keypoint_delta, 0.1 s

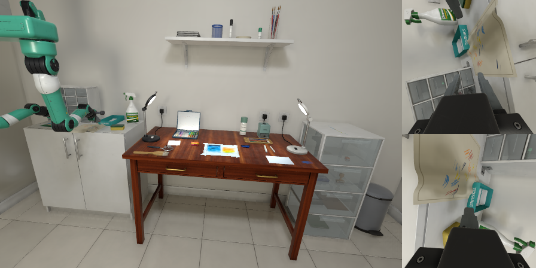R -768 390 1441, -9 53 84, -5 -85 53, 0. L -959 361 1401, 34 41 85, -15 91 -38, 40. Base. Camera 517, 1 31 95, 100 -4 0

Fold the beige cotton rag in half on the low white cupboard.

R485502550515524481516520490 L500500500500501499501501499 B500500500
